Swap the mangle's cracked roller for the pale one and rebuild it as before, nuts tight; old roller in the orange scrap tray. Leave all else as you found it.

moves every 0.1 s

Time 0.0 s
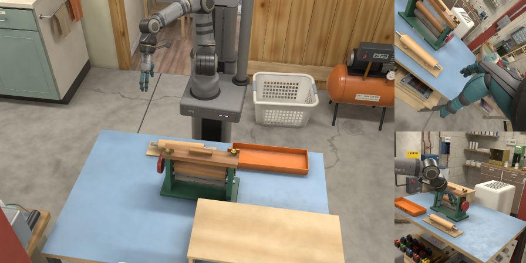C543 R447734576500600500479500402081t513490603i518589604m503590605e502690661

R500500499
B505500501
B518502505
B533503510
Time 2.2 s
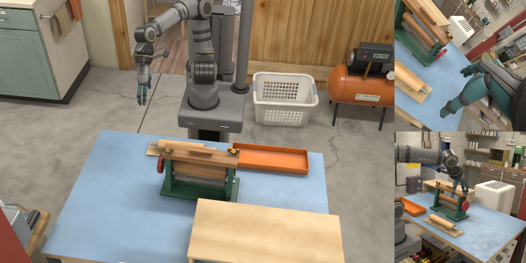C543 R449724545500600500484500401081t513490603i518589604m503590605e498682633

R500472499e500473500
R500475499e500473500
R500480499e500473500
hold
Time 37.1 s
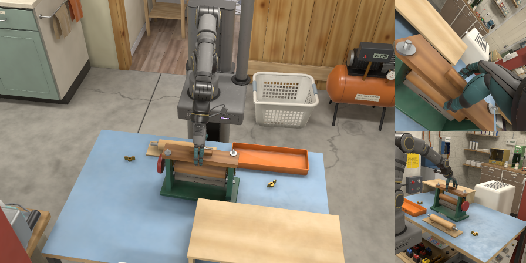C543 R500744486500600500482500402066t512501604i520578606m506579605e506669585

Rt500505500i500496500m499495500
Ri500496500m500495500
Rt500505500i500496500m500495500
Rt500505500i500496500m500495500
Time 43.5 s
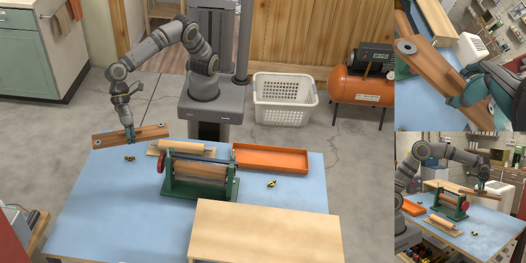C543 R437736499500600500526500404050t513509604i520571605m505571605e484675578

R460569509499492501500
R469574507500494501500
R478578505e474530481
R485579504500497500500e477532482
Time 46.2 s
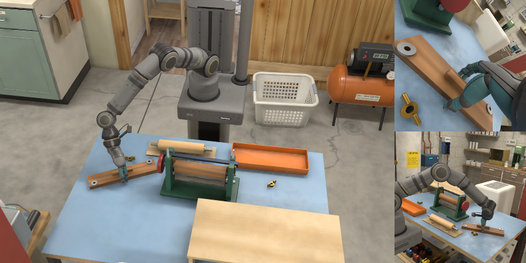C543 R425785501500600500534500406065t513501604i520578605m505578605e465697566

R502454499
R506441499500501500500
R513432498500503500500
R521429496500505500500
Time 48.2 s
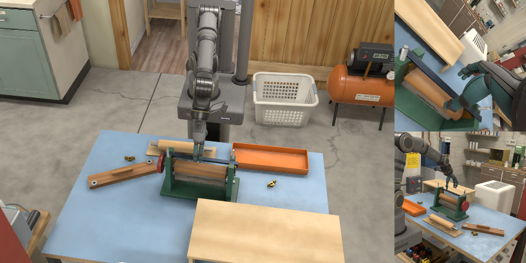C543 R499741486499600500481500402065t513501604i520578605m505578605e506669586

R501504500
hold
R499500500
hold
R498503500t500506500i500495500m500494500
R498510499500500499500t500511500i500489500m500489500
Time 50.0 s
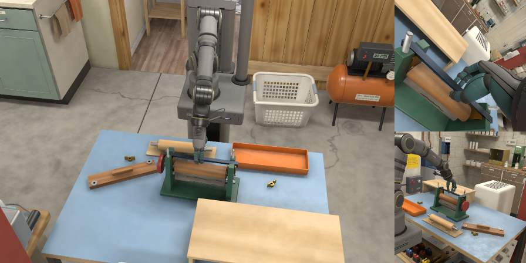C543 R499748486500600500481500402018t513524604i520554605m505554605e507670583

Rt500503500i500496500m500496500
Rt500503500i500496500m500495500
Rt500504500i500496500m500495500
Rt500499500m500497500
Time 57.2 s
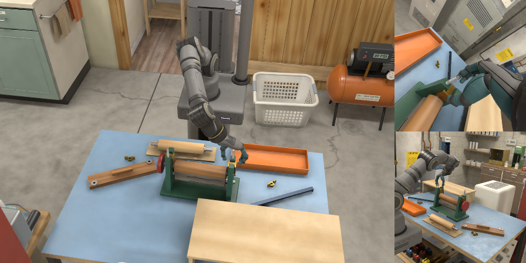C543 R527746480500600500598500480041t513513604i520566606m506566605e489688560

R498526501
R499513501
hold
hold
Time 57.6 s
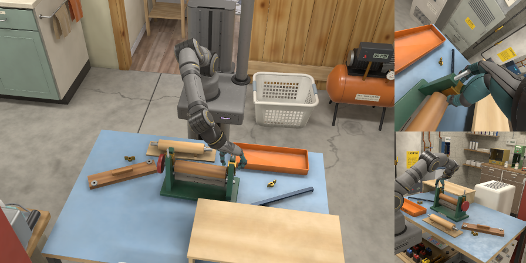C543 R526751481500600500598500480041t513513604i520566606m506566605e488689559

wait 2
R500499500501499500500t499506500i500494500m500495500
R500499499
Ri500494500m500495500
Rt500505500i500493500m500495500
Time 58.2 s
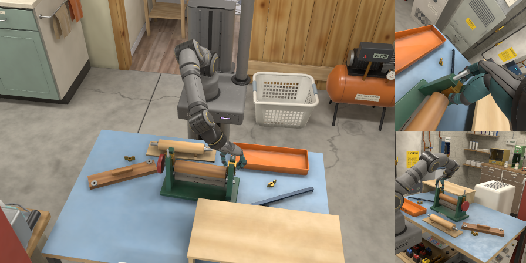C543 R526751480500600501598500481031t512518604i520560606m506561605e489690558

R499499500t500504500i500493500m500495500
Rt500504500i500498500m500494500
Rt500502499i500496499m500499499
Rt501508498i499494498m499497498
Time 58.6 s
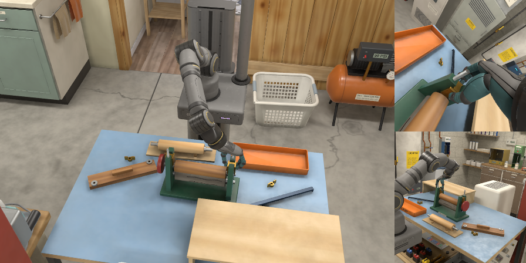C543 R527751480500600501598500481026t512519605i520558606m506558606e489690558

Rt501513497i499491498m499495498
Rt501514497i499491498m499494498
Rm500494498
Ri499490497
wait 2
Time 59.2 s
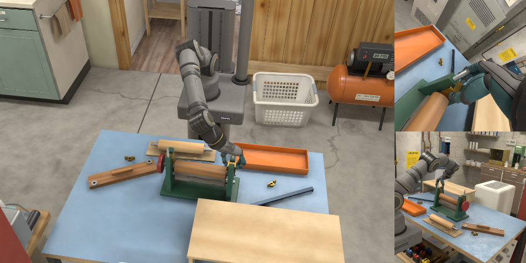C543 R527751480500600501598500481025t513520604i521557606m506558605e489690558

R499489501
R499477501
R499457500
R499441500500501500500
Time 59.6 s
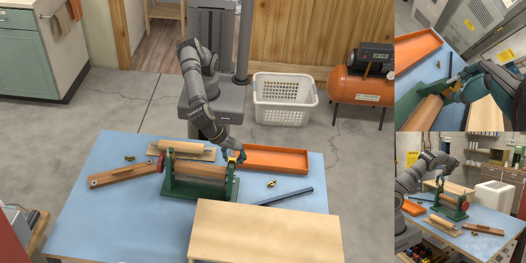C543 R526742480500600501598500481025t513520604i521557606m506557605e489689559

R502435501500506500500
R505437503500514500500
R511455504500524500500
R515474505500533500500
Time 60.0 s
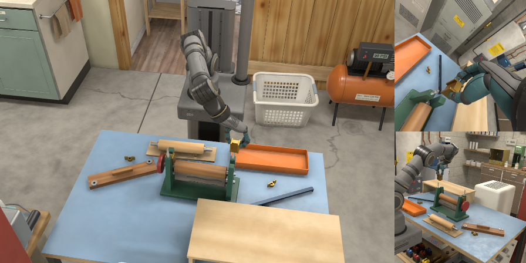C543 R529724481500600501593501463025t512520604i521556606m506557605e493683563

R518494506500539499500
R519508507500542499500
R518519507499543500500
R518526506499543500500
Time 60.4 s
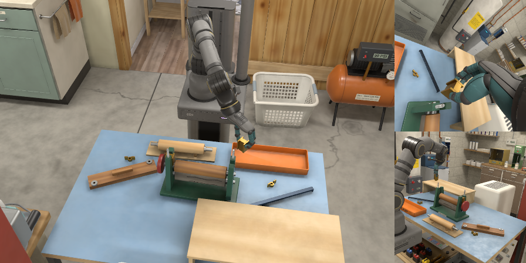C543 R535727483500600501565501424025t512520604i521556606m506557605e498673575

R518534506500543501500
R519541506500542500500
R519550506499542500500
R520558506499541500500t503514496
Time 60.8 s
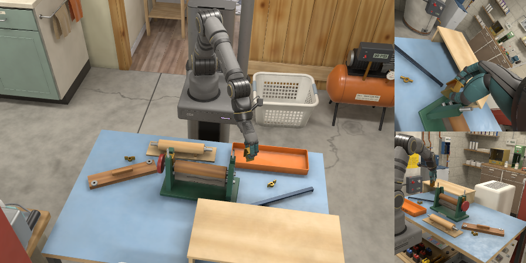C543 R542742485501600502521501402025t512520604i521556606m506557605e507671580

R519568505499538501500
R516574504499534501500
R511575503498525501500
R507571503499517501500
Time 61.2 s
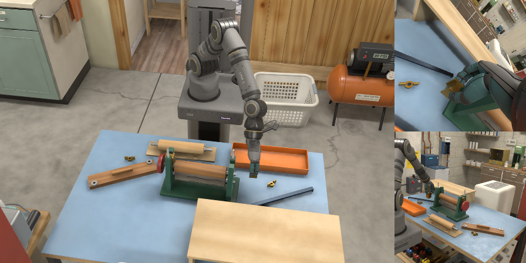C543 R547766486501600501484501401025t513520604i521556606m506557605e521676575

R503556502499509501500
R501540501
R499522500
hold
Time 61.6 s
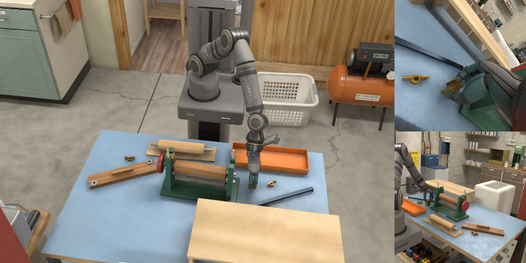C543 R548779487500600500478500402025t513520604i521556606m506557605e530683571

hold
hold
hold
Rt501511498i498493499m500496499
Rt500504500i499498500m500499500
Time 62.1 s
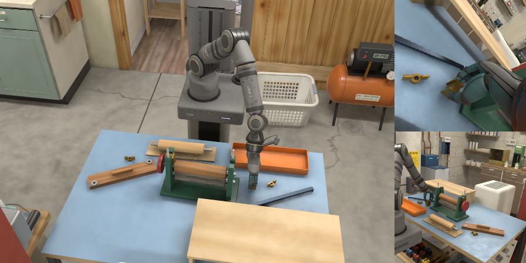C543 R548780487500600500479500402025t513520604i521557606m506557605e531683571

Rt500499500i500501500m500501500
Rt500499500m500501500
Rt500498500i501502500m500502500
Rt500498500i500502500m500502500
Rt500495500i500507500m500506500
Rt500495500i499507500m500506500
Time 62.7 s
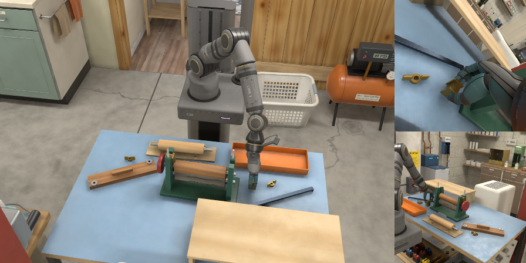C543 R548780487500600500479500402031t513517605i521560606m506560605e531683571

Rt500497500i499505499
hold
hold
hold
R499498500
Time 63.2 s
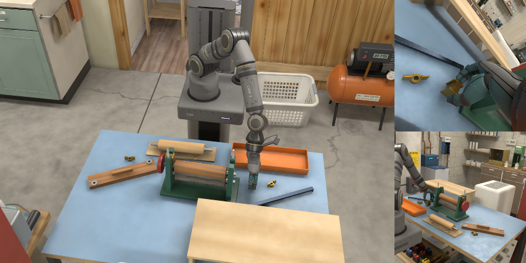C543 R548780487500600500479500402040t513513605i520566605m506566605e531683571

R499486500
R498471500
R496452500500498500500
R492437501500496500500
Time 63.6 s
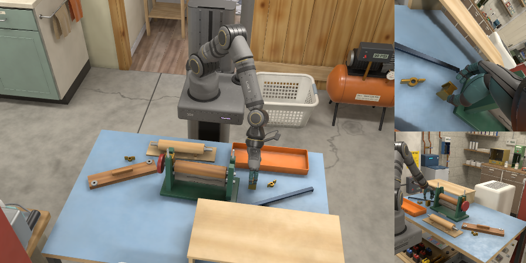C543 R547772487500600500479500402040t513513605i520566605m506566605e527680573

R486428501500492500500
R480424502500488500500
R470426502501483500500
R462430502501477500500
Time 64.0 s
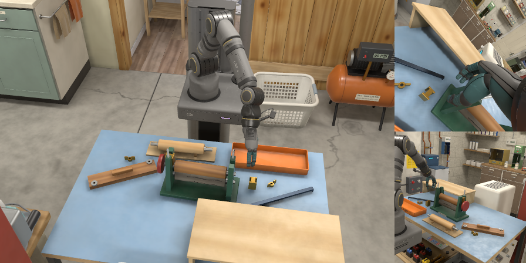C543 R542747487500600500491500400040t513513605i520566605m506566605e515671582

R451439503501471500500
R442448503500465500500
R436461503500462500500
R433472503500459499500
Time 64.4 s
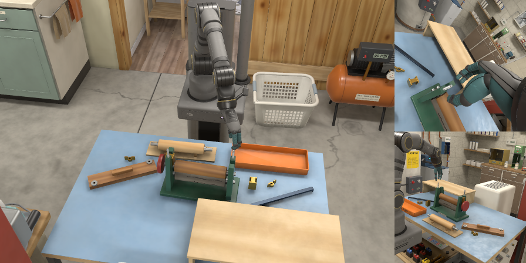C543 R524729488499600501527501404040t513513605i520566605m506566605e504668589

R432485502499458499500
R431495502499457498500
R430506503499457499500
R430515503500458499500
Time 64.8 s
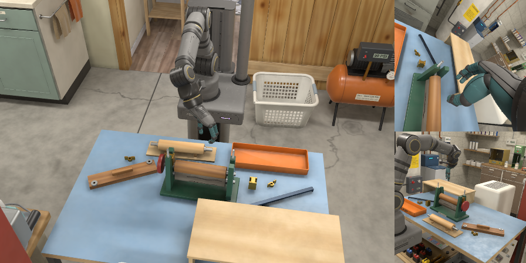C543 R504725489499600500565501424040t513513605i520566605m506566605e496670582

R430525504500459499500
R433534504500460499500
R442543504500466500500
R455549503500473500500
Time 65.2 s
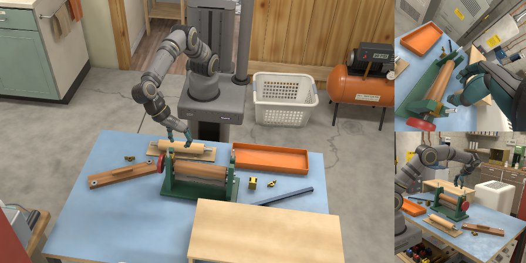C543 R479736491500600500594500467040t513513605i520566605m506566605e482682569

R473548502500484500500
R487541501500492500500e493518487
R496526501
R500513500
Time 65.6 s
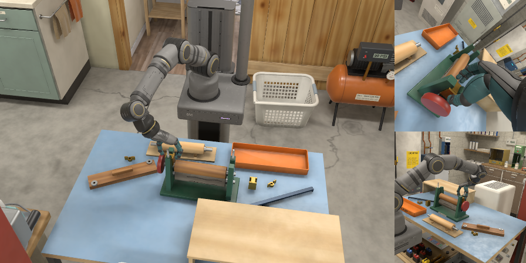C543 R472750491501600500598499481040t513513605i520566605m506566605e478690563

hold
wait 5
R500499500
hold
hold
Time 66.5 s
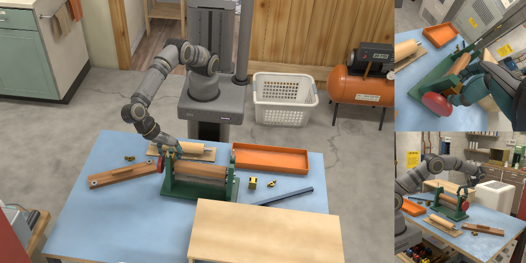C543 R472751491500600500598500481040t513513605i520566605m506566605e478690563

Rt500506500i500495500m500495500
hold
Rt500506500m500495500
Rt500505500i500496500m500495500
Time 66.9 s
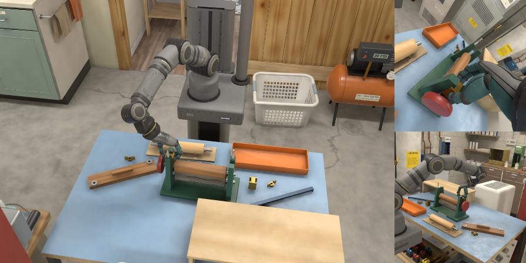C543 R472751491500600500598500481029t513519605i520561605m506560605e478690563

Rt500504500i500496500m500495500
Rt500500499i500496500m500497500
Rt500502499i499500500
Rt501508498i500498499m499496498
Rt501514497i500496499m499494498
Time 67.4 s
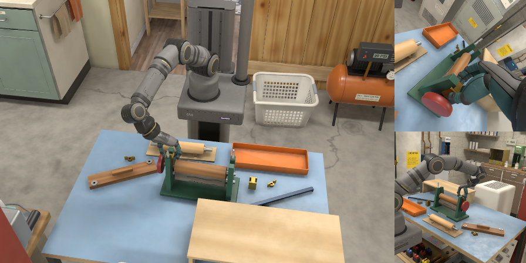C543 R472751491500600500598500481027t513520604i520559605m506558606e478690563

Rt501515497i500495499m499494498
Ri499495499
Rm500493498
Ri499494499
